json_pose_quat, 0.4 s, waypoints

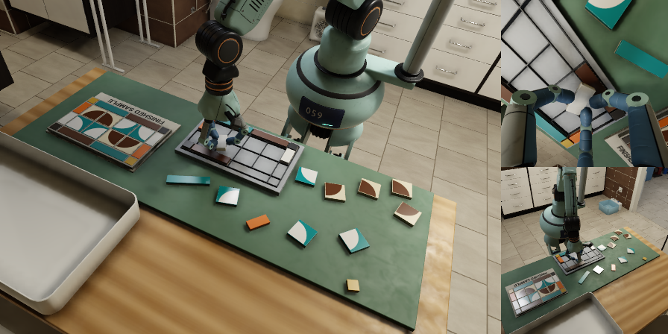R 444 -166 905, 6 6 -100, 37 -93 -4, 20, tips 0 -24 133, 12 10 130, -12 10 131. Base. Camera 1032 128 1516, -65 -23 -72, -42 90 9
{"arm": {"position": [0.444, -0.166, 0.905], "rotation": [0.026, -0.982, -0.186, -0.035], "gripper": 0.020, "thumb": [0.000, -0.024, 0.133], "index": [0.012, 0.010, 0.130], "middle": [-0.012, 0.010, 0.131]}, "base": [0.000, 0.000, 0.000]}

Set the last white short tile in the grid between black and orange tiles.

{"arm": {"position": [0.429, -0.241, 0.899], "rotation": [0.037, -0.999, -0.003, -0.037], "gripper": 0.006, "thumb": [0.000, -0.019, 0.130], "index": [0.010, 0.006, 0.128], "middle": [-0.010, 0.005, 0.128]}}
